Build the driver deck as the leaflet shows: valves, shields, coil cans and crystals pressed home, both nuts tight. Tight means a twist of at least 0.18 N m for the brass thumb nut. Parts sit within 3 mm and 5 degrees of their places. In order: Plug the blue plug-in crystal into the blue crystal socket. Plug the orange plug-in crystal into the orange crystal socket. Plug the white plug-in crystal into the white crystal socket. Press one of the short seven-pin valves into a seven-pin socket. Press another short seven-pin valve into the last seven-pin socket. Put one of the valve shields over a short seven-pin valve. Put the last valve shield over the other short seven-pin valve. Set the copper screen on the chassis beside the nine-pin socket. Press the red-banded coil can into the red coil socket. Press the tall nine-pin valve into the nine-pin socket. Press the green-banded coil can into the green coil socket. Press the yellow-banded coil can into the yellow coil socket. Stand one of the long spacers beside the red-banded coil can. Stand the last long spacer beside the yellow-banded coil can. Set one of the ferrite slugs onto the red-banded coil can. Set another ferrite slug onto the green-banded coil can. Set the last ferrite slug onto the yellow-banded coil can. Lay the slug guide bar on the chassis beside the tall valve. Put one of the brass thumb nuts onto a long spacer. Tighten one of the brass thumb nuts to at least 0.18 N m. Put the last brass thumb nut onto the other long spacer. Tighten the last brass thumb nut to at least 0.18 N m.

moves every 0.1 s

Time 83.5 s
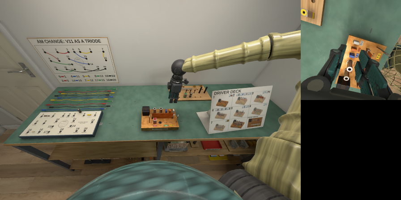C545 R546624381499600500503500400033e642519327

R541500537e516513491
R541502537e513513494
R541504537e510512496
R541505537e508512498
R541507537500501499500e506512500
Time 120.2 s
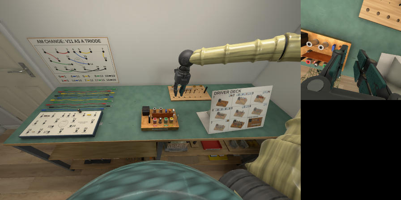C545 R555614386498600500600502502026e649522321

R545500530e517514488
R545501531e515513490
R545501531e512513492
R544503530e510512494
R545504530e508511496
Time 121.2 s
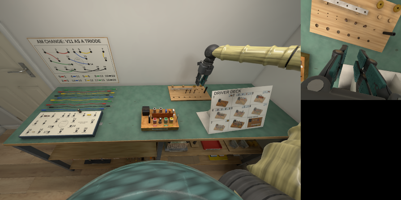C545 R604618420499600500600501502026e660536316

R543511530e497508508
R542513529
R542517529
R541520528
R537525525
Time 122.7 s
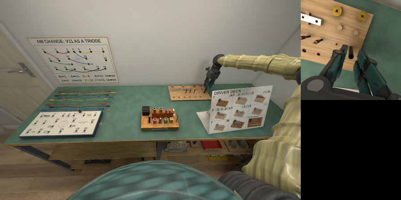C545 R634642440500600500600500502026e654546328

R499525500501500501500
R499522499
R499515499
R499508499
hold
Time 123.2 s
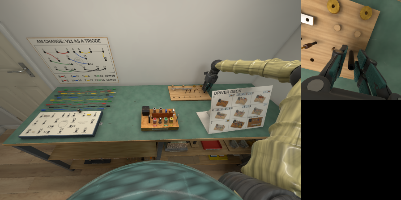C545 R634652440499600501600501502026e653550329

hold
R500498500500500500474
hold
hold
hold
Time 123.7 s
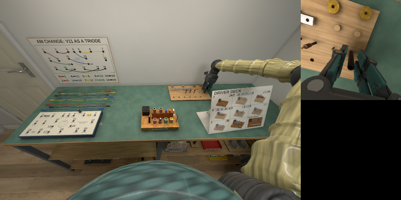C545 R634651440499600501600501502021e653550330

R499499499
hold
R499498500
R499490500
R498480498e505496493
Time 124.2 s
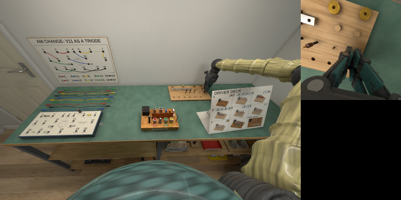C545 R634649440499600501600501502006e653549329

R493469493
R486463486
R478463478
R471468471
R468472466e515493477
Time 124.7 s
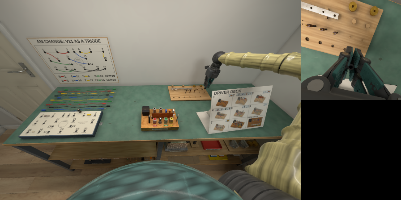C545 R624631430500600502600500502005e659543320

R466475465
R466479464499500500500
R465481464
R464482463
R463483463e507498487
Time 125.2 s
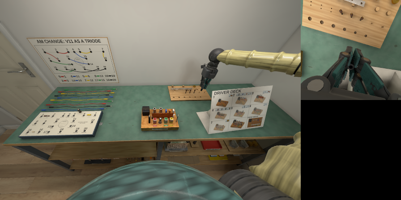C545 R605620410500600502600500502005e666540309

R464485463e506501490
R464487463
R463487462
R462488461
R462489462
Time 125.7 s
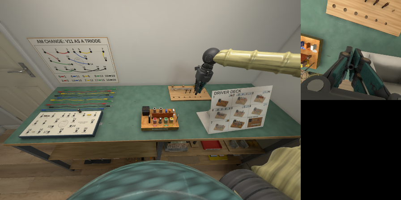C545 R586613390500600502600500502005e668538304

R462490462
R463492462e497493501
R463493461e496494503
R462496461
R462498462
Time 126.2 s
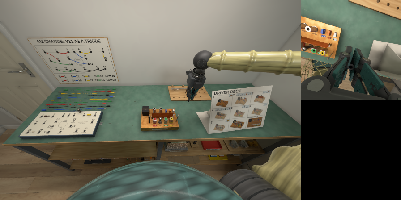C545 R568610371500600502600500502005e666533304

R463501462
R465505464
R472510471
R479513479e491496512
R487514487
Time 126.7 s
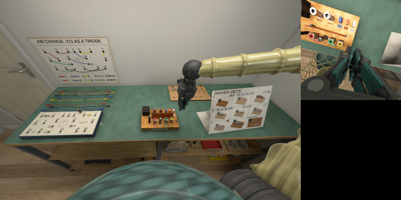C545 R551614354500600501600500502005e659526310

R493513492
R497509496
R498505499
hold
R499501500
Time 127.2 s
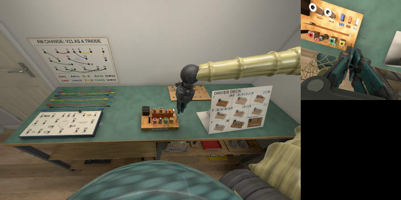C545 R550618353499600501600500502005e658526313

hold
hold
R500504500500499500500
R501509501
R501510501
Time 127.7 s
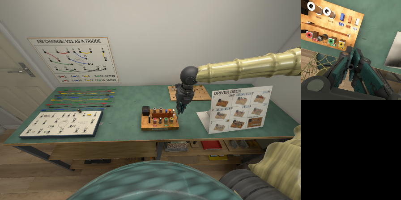C545 R550621353499600500600501503005e658527313

R501508500
R500507499
R499506499
R499504500
hold
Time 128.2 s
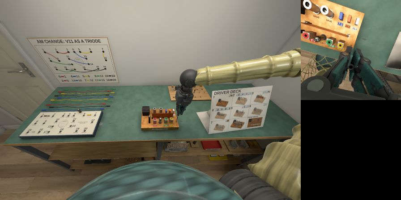C545 R550624353499600501600501503005e657527314

hold
hold
R499508499
R499518499
R500527500e497510510
R500532500e497513512
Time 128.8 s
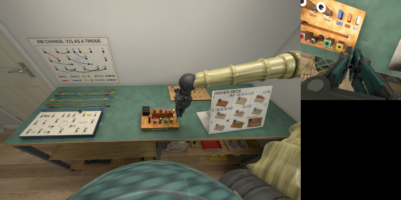C545 R550631353500600500600500503005e656529317

R500532500
R499527500
R499519499
R500512499
hold
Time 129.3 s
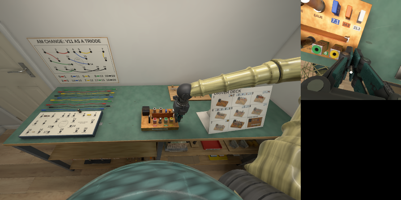C545 R550644353499600500600501503005e654533323

R499501500500500500512
hold
hold
hold
hold
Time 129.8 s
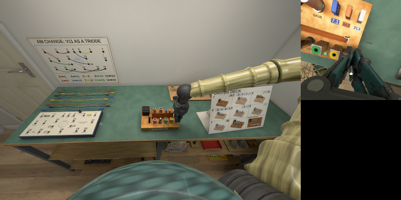C545 R550644353499600500600501503010e653533323

hold
hold
hold
R500498500
R500489500
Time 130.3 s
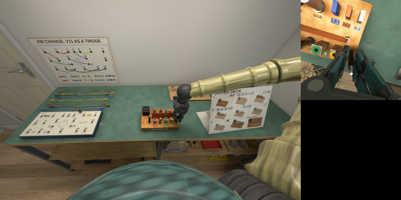C545 R550644353499600500600501503018e653533323

R500479500e506496490
R500469501e508494487
R502463505e508491485
R507465518e508493486
R514471531500500500503
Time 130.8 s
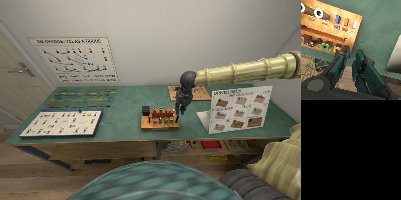C545 R552626358499600501600501503018e658530316

R519481542
R522489548
R523495550500500499500e497503505
R523499550e496504508
R523503550e494503510
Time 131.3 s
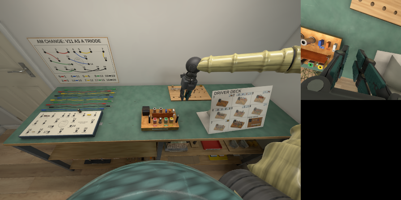C545 R565622384499600500600501503021e658531315

R523505550e492502512
R522507549e490503514
R522509549e489503516
R523511549e487504518
R522513549501500499500e486506520
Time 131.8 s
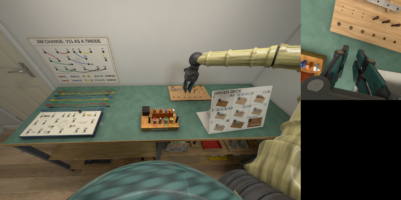C545 R577627412499600500600501503021e653532323

R522517547e485509521
R521520546e483510523
R519524543e483512523
R516527537e484514522
R511525524e489514516
